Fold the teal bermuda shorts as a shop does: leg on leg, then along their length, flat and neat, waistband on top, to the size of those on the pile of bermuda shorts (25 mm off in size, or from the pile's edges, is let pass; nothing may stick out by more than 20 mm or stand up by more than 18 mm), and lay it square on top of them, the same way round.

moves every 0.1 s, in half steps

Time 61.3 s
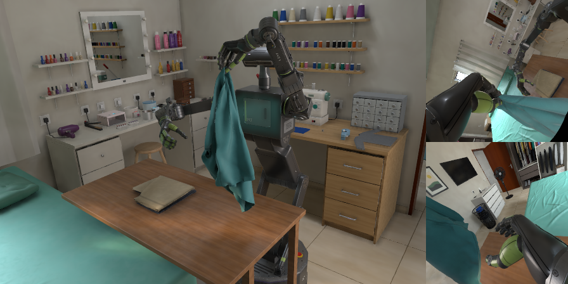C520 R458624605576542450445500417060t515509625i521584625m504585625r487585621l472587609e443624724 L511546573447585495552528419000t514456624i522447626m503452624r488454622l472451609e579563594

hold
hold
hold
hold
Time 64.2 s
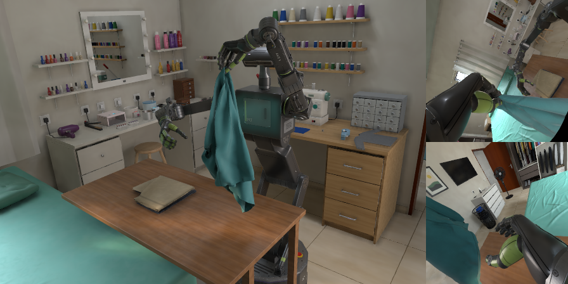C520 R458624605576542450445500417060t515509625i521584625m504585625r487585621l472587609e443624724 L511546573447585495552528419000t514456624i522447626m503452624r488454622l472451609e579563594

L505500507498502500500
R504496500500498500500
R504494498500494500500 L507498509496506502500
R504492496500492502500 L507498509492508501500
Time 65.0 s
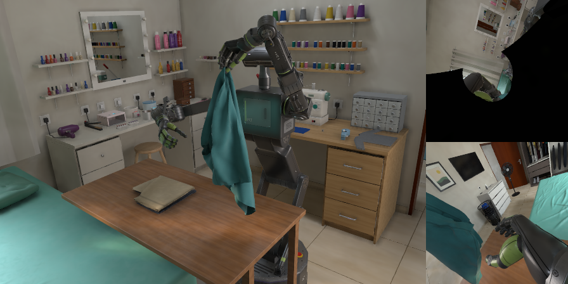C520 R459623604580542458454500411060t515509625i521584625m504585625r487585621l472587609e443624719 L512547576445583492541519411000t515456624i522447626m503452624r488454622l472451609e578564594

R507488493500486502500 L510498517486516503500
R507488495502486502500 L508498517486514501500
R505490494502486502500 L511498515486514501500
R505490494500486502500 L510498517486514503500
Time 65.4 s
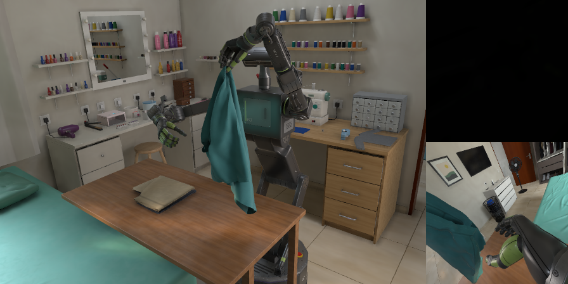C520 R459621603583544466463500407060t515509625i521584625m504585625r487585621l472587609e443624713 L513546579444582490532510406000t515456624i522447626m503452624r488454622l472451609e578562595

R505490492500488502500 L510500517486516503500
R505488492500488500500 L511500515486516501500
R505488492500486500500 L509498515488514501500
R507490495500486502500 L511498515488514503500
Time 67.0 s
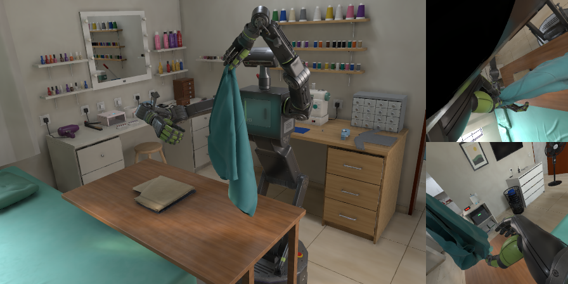C520 R462614598589546498498500400060t515509625i521584625m504585625r487585621l472587609e450617688 L516547588435575485493474404000t515455624i522447626m503452624r488454622l472451609e585557596

hold
hold
hold
hold
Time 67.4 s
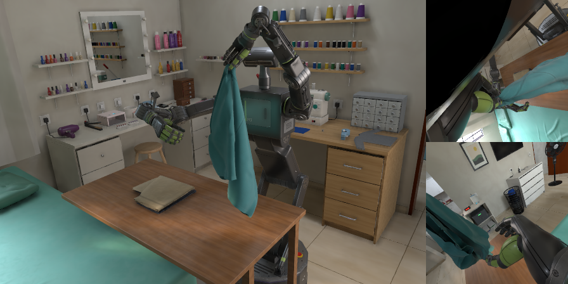C520 R462614598589546498498500400060t515509625i521584625m504585625r487585621l472587609e450618687 L516547588435574485492474404000t515455624i522447626m503452624r488454622l472451609e585557596

hold
hold
L504498502498500500500
hold
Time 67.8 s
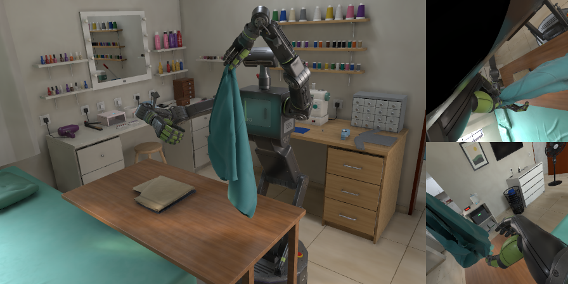C520 R462614598589546498498500400060t515509625i521584625m504585625r487585621l472587609e450618687 L516547588435574484492473404000t515455624i522447626m503452624r488454622l472451609e585557596

hold
hold
hold
hold
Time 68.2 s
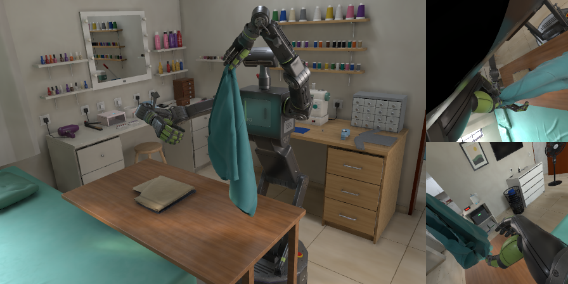C520 R462614598589546498498500400060t515509625i521584625m504585625r487585621l472587609e450618687 L516547588435574484492473404000t515455624i522447626m503452624r488454622l472451609e585557596

hold
hold
hold
hold
hold
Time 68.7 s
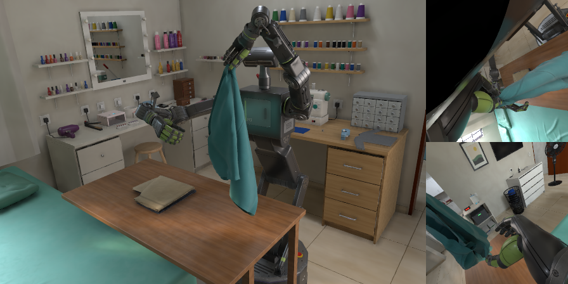C520 R462614598589546498498500400060t515509625i521584625m504585625r487585621l472587609e450618687 L516547588435574484492473404000t515455624i522447626m503452624r488454622l472451609e585557596

hold
hold
hold
hold
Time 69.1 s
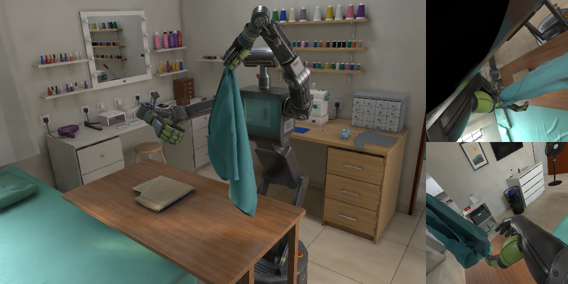C520 R462614598589546498498500400060t515509625i521584625m504585625r487585621l472587609e450618687 L516547588435574484492473404000t515455624i522447626m503452624r488454622l472451609e585557596

hold
hold
hold
hold
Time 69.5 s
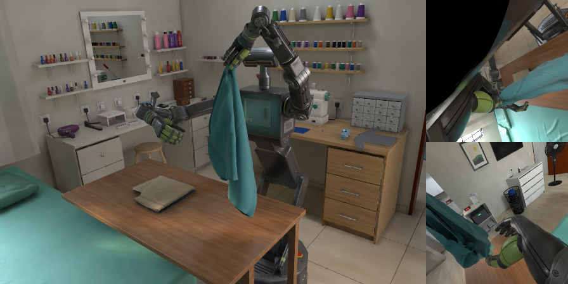C520 R462614598589546498498500400060t515509625i521584625m504585625r487585621l472587609e450618687 L516547588435574484492473404000t515455624i522447626m503452624r488454622l472451609e585557596

hold
hold
hold
hold
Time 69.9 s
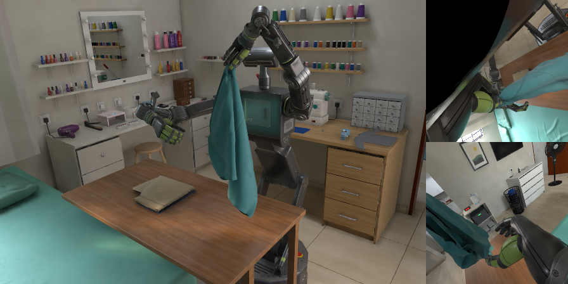C520 R462614598589546498498500400060t515509625i521584625m504585625r487585621l472587609e450618687 L516547588435574484492473404000t515455624i522447626m503452624r488454622l472451609e585557596

hold
hold
hold
R506498505t500507500i500491501m500492501r500492500l500492500
R511500507t500504499i500497500m500499500r500494500l500494500
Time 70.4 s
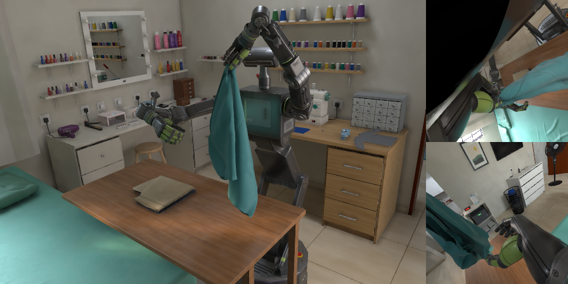C520 R462615598589546498498500400053t515512625i521580626m504581625r487581622l472582610e450618687 L516547588435574484492473404000t515455624i522447626m503452624r488454622l472451609e585557596

R517502512t501520497i500490499m500495499r500494500l500495500
R523504514t500504500i500495500m500495500r500495500l500496500
R528506519t500503500i500495500m500496500
R534508520m500496500
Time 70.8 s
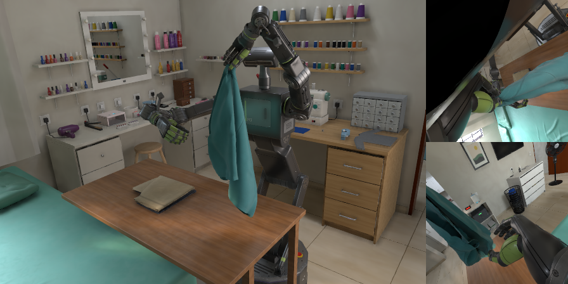C520 R467616601589546498498500400040t515520624i521574625m504577625r487575622l472577610e448622692 L516547588435574484492473404000t515455624i522447626m503452624r488454622l472451609e585557596

R536508518t500508499i500495499
R539510516t502523495i500488498m500495499
R537510514500504500500t500504500i500497500m500499500
R537510512500510498500t499492502i500504501m500499501
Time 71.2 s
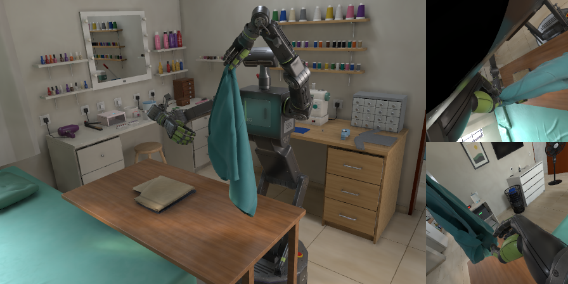C520 R474619604589546496496500400023t516532622i521567625m504573624r487575622l472577610e447626697 L516547588435574484492473404000t515455624i522447626m503452624r488454622l472451609e585557596

R539512510500512496500i500508501
R539510508499512494500
R536508506499510494500t500497500
R528506503500510496500
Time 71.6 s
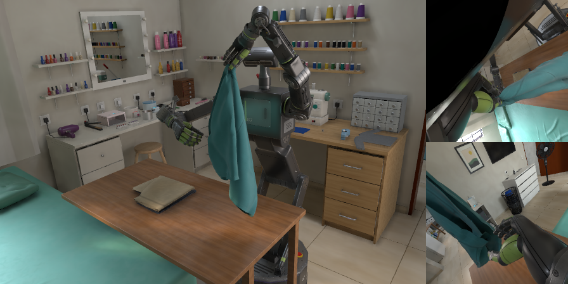C520 R482621605590543489488500401038t515521625i521574625m504573625r487575622l472577610e446631704 L516547588435574484492473404000t515455624i522447626m503452624r488454622l472451609e585557596

R522504502500506498500
R514502501500504500500
R508500501
hold
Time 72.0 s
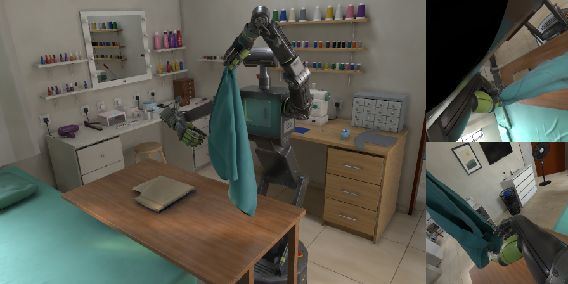C520 R484622605590542486485500401038t515520624i521574625m504573625r487575622l472577610e446632706 L516547588435574484492473404000t515455624i522447626m503452624r488454622l472451609e585557596

hold
hold
hold
hold
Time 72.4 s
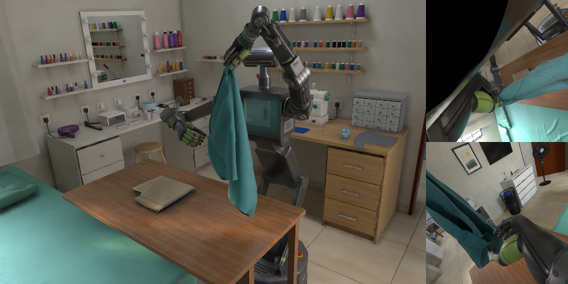C520 R484622605590542486485500401038t515520624i521574625m504573625r487575622l472577610e446632706 L516547588435574484492473404000t515455624i522447626m503452624r488454622l472451609e585557596

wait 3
R506500501
R508502499
R511502495
R513502491
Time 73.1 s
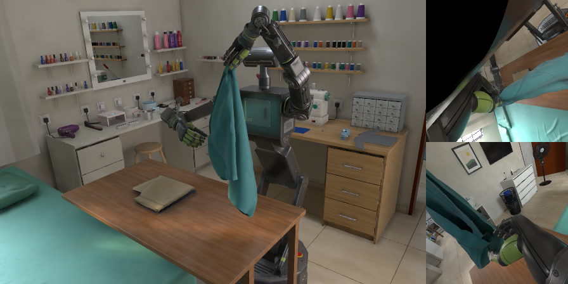C520 R485622604590542486485500401038t515520624i521574625m504573625r487575622l472577610e447632705 L516547588435574484492473404000t515455624i522447626m503452624r488454622l472451609e585557596

R517504490
R521506490
R523506492
R521504492
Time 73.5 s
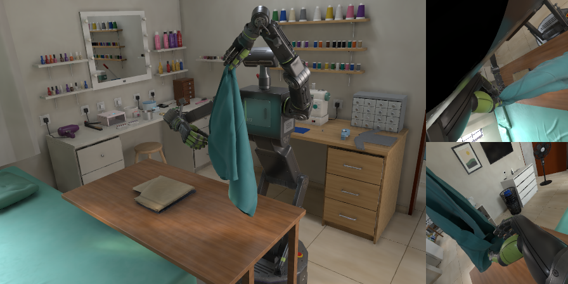C520 R489624602590542486485500401038t515520624i521574625m504573625r487575622l472577610e447633703 L516547588435574484492473404000t515455624i522447626m503452624r488454622l472451609e585557596

R521504494
R520502496
R522502500500498500500
R522500502498496500500
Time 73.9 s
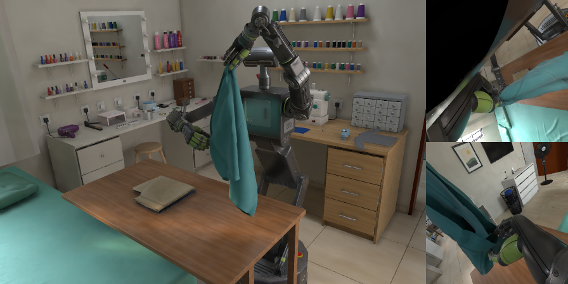C520 R493625600590542487486500401038t515520624i521574625m504573625r487575622l472577610e448633702 L516547588435574484492473404000t515455624i522447626m503452624r488454622l472451609e585557596

R521500506498496500500
R519500508500496500500
R513500507
R510498505
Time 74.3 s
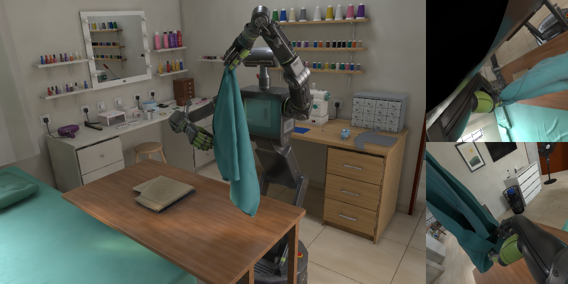C520 R497625601590542489488500401038t515520624i521574625m504573625r487575622l472577610e448634702 L516547588435574484492473404000t515455624i522447626m503452624r488454622l472451609e585557596

hold
hold
hold
hold
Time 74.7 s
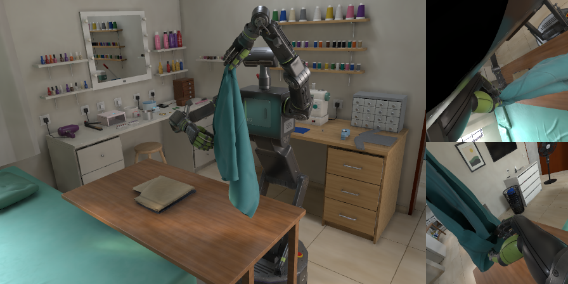C520 R497625602590542489488500401038t515520624i521574625m504573625r487575622l472577610e448634702 L516547588435574484492473404000t515455624i522447626m503452624r488454622l472451609e585557596

R502498502
hold
hold
hold
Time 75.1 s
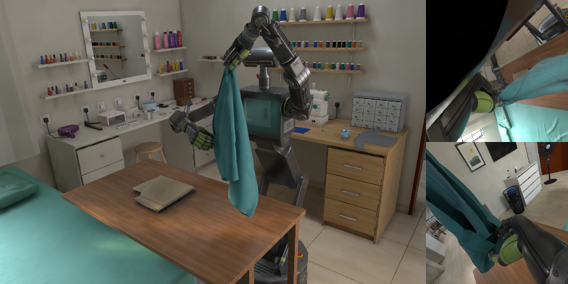C520 R497625602590542489488500401038t515520624i521574625m504573625r487575622l472577610e448634702 L516547588435574484492473404000t515455624i522447626m503452624r488454622l472451609e585557596

hold
hold
hold
hold
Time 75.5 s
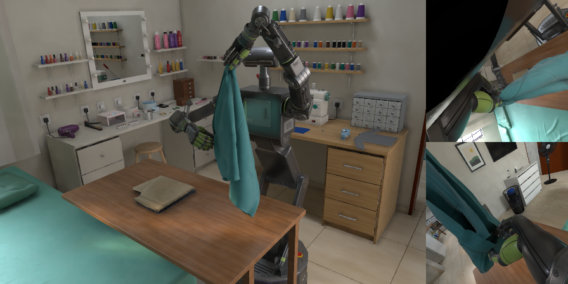C520 R497625602590542489488500401038t515520624i521574625m504573625r487575622l472577610e448634702 L516547588435574484492473404000t515455624i522447626m503452624r488454622l472451609e585557596

hold
hold
hold
hold
hold
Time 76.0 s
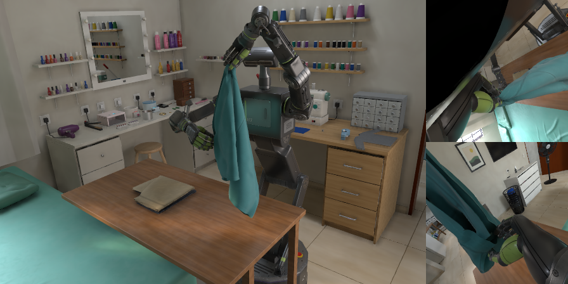C520 R497625602590542489488500401038t515520624i521574625m504573625r487575622l472577610e448634702 L516547588435574484492473404000t515455624i522447626m503452624r488454622l472451609e585557596

hold
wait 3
R502498500
R502498496
R507498493
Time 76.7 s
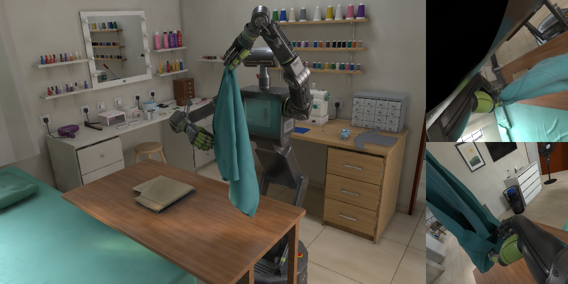C520 R497625601590542489488500401038t515520624i521574625m504573625r487575622l472577610e448634701 L516547588435574484492473404000t515455624i522447626m503452624r488454622l472451609e585557596

R509498491
R511498491500498500500
R513498493500496500500
R514498497500494500500
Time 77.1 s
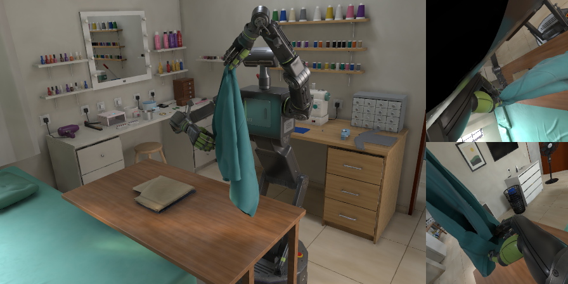C520 R499625599590542491490500401038t515520624i521574625m504573625r487575622l472577610e449634699 L516547588435574484492473404000t515455624i522447626m503452624r488454622l472451609e585557596

R516498500500494500500
R518498502500494500500
R518498504
R514498505500496500500
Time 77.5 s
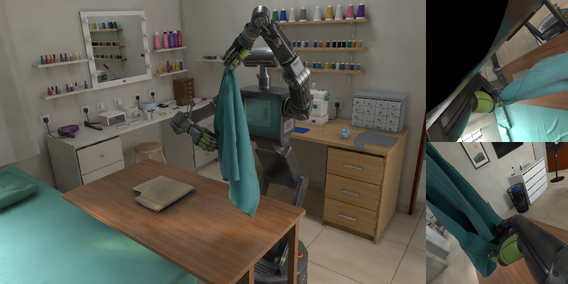C520 R502625599591542494494500400038t515520624i521574625m504573625r487575622l472577610e450634697 L516547588435574484492473404000t515455624i522447626m503452624r488454622l472451609e585557596

R509498507
hold
R504498502
hold
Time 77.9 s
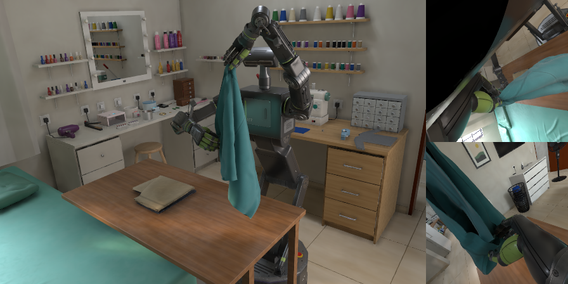C520 R503625600591542495495500400038t515520624i521574625m504573625r487575622l472577610e450635697 L516547588435574484492473404000t515455624i522447626m503452624r488454622l472451609e585557596

hold
hold
hold
hold
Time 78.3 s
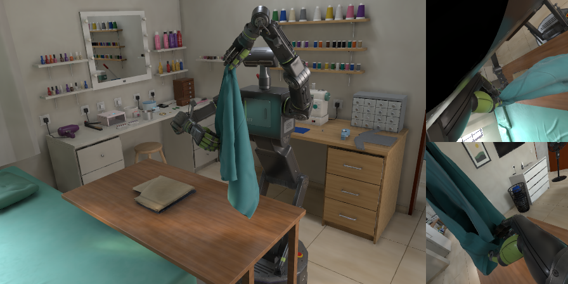C520 R503625600591542495495500400038t515520624i521574625m504573625r487575622l472577610e450635696 L516547588435574484492473404000t515455624i522447626m503452624r488454622l472451609e585557596

hold
hold
hold
hold
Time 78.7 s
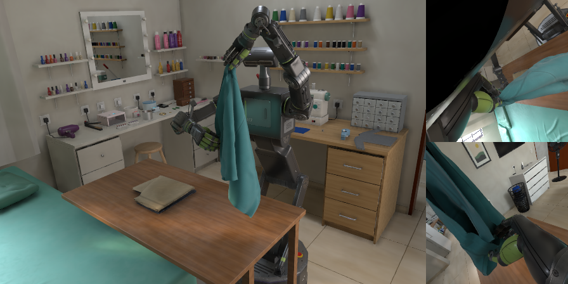C520 R503625600591542495495500400038t515520624i521574625m504573625r487575622l472577610e450635696 L516547588435574484492473404000t515455624i522447626m503452624r488454622l472451609e585557596

hold
hold
hold
hold
hold
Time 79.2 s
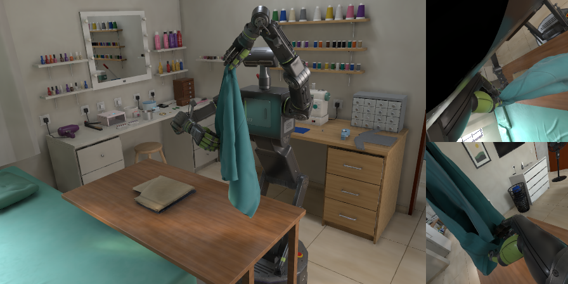C520 R503625600591542495495500400038t515520624i521574625m504573625r487575622l472577610e450635696 L516547588435574484492473404000t515455624i522447626m503452624r488454622l472451609e585557596

hold
Rt500504500i500497500m500496500r500496500l500498500
Rt500505500i500496500m500495500r500495500l500496500
Rt500505500i500496500m500495500r500495500
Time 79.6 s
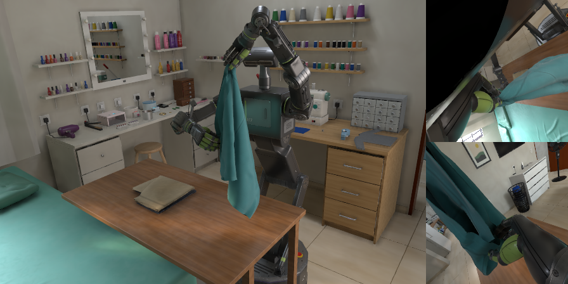C520 R503625600591542495495500400033t515523624i521571625m504570626r487572622l472575610e450635696 L516547588435574484492473404000t515455624i522447626m503452624r488454622l472451609e585557596

Rt500505500i500496500m500494500r500495500l500496500
Rt500504500i500496500m500495500r500495500l500495500
Rt500504500i500496500m500494500r500495500l500495500
Rt500505500i500496500m500494500r500495500l500495500
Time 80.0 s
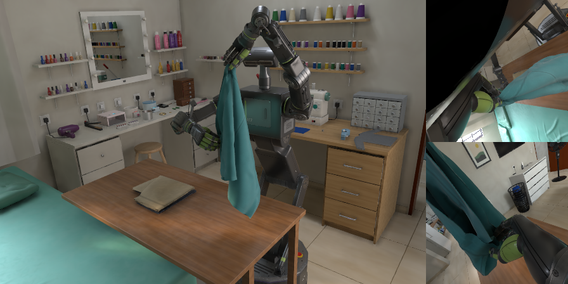C520 R503625600591542495495500400022t515528625i521566625m504564626r487566622l472569610e450635696 L516547588435574484492473404000t515455624i522447626m503452624r488454622l472451609e585557596

Ri500496500m500494500r500495500l500494500
Rt500505500i500496500m500494500r500495500l500494500
Rt500505500i500496500m500494500r500495500l500494500
Rt500505500i500496500m500494500r500495500l500494500
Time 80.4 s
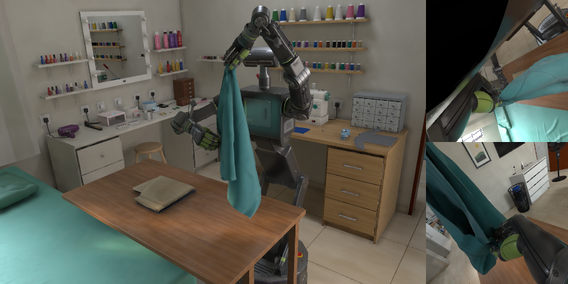C520 R503625600591542495495500400011t515533625i521562625m504557626r487559622l472562610e450635696 L516547588435574484492473404000t515455624i522447626m503452624r488454622l472451609e585557596

Rt500505500i500496500m500494499r500495500l501494500
Rt500505500i500496500m500494499r500495500l501494500
Rt500505500i500495500m500494500r500495500l500494500
Rt500506500i500495500m500495500r500495500l500494500
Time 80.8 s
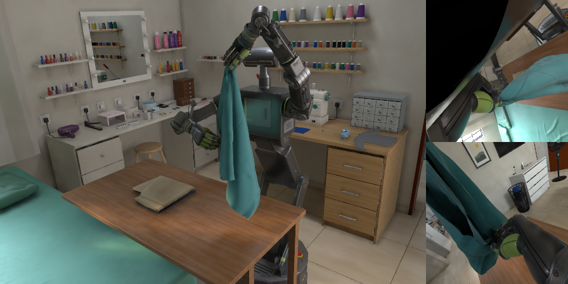C520 R503625600591542495495500400000t515539625i521557625m504550626r487553622l472555610e450635696 L516547588435574484492473404000t515455624i522447626m503452624r488454622l472451609e585557596

Rt500507500i500495500r500494500l500494499
Rt500507499i500495500
Rt500508499i500494499
Rt500504498i500492498
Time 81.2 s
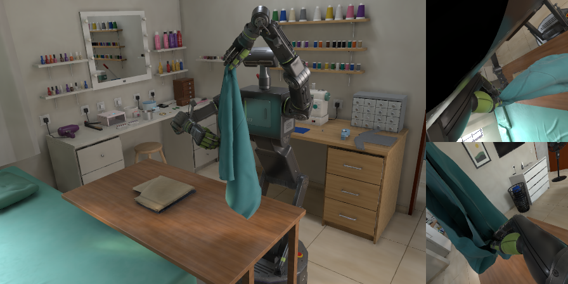C520 R503625600591542495495500400000t515540626i521554626m504548626r487548622l472549609e450635696 L516547588435574484492473404000t515455624i522447626m503452624r488454622l472451609e585557596

Rt501514496i499491497m501496498
Rt502525491i498486495m501493497
Rt503535485i498482492m501491495
Rt504534485
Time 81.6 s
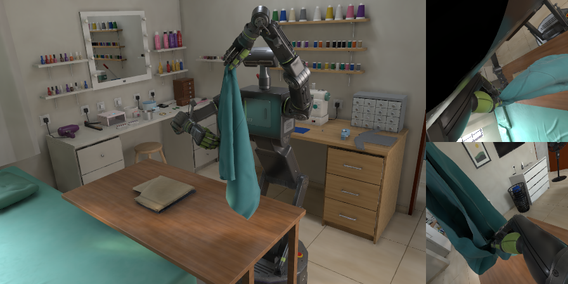C520 R503625600591542495495500400000t514543625i520553627m504545625r487547622l472549609e450635696 L516547588435574484492473404000t515455624i522447626m503452624r488454622l472451609e585557596

R504496502i499480491
R506496503m501495497
R506496503
R506496503
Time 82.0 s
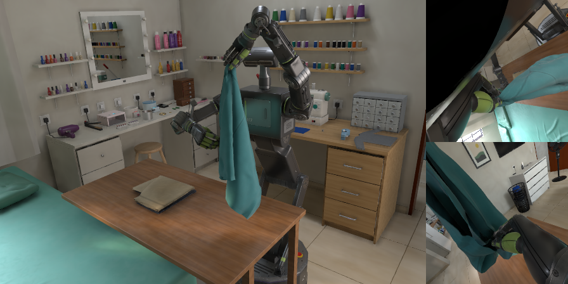C520 R504625600591542495495500400000t515547624i522555627m503543624r487547622l472549609e450635696 L516547588435574484492473404000t515455624i522447626m503452624r488454622l472451609e585557596

R506496503i497479491
R506496501
R506496501
R506496503t504528486
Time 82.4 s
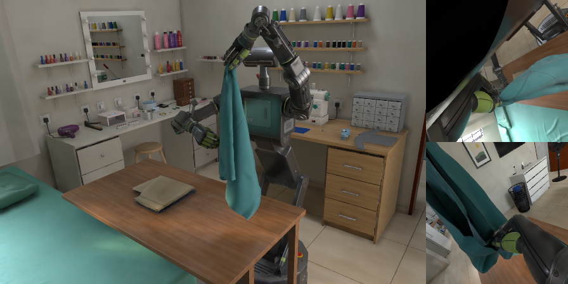C520 R505625600591542496495500400000t515547624i522555627m503543624r487547622l472549609e450634696 L516547588435574484492473404000t515455624i522447626m503452624r488454622l472451609e585557596

hold
R504496502
hold
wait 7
R496496504
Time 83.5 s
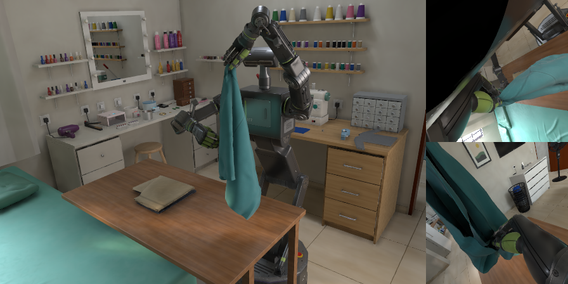C520 R505625600591542495495500400000t514548624i522555627m503543624r487547622l472549609e450634696 L516547588435574484492473404000t515455624i522447626m503452624r488454622l472451609e585557596

R492494503
R483488504500502502500
R479484506500504502500
R473482507500506502500e491484509
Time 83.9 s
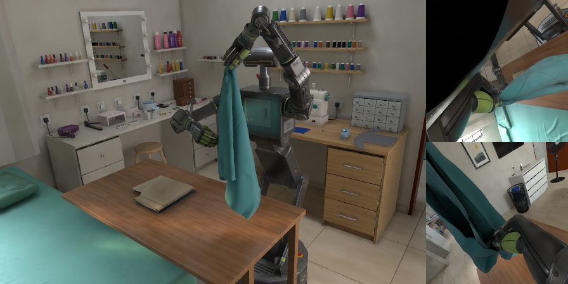C520 R502623600590543494493500400000t514548624i522555627m503543624r487547622l472549609e449633697 L516547588435574484492473404000t515455624i522447626m503452624r488454622l472451609e585557596

R469480509500506504500e489478511
R465478509500506504500
R467478509500504502500
R467480509500506502500
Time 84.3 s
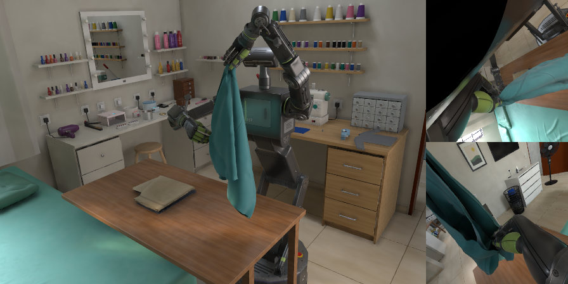C520 R495619601589544491490500401000t514548624i522555627m503543624r487547622l472549609e447629700 L516547588435574484492473404000t515455624i522447626m503452624r488454622l472451609e585557596

R467478507500506504500
R471480507
R475482506500504502500
R483488504
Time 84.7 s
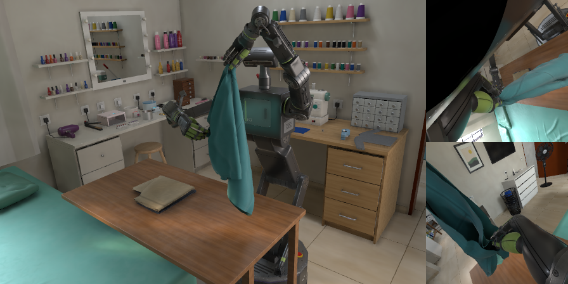C520 R488615602588546487486500401000t514548624i522555627m503543624r487547622l472549609e446627701 L516547588435574484492473404000t515455624i522447626m503452624r488454622l472451609e585557596

R490490503
R496494504502502500500
hold
hold
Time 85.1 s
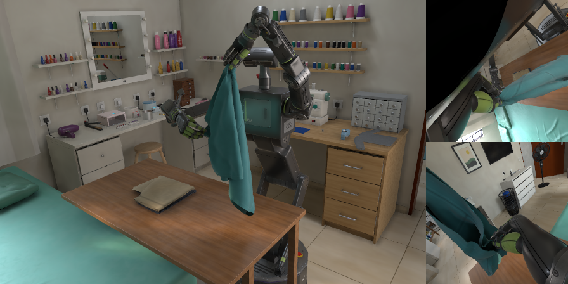C520 R486614602587546486484500401000t514548624i522555627m503543624r487547622l472549609e446626702 L516547588435574484492473404000t515455624i522447626m503452624r488454622l472451609e585557596

hold
hold
hold
hold
